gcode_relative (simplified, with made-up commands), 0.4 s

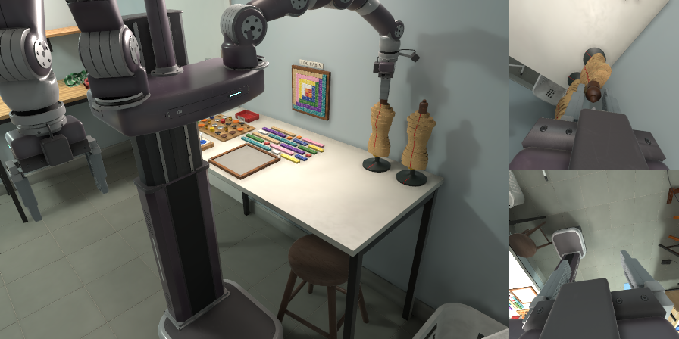R 307 -399 1203, 0 0 -100, 0 -100 0, 94. L 201 720 1062, 0 0 -100, -44 90 0, 36. Base. Camera 888 -491 1514, -67 56 -49, 66 75 -6

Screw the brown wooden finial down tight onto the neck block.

T2 G91 G1 X0.0 Y0.0 Z0.0 A0.0 B-0.2 C-0.9 S16.7
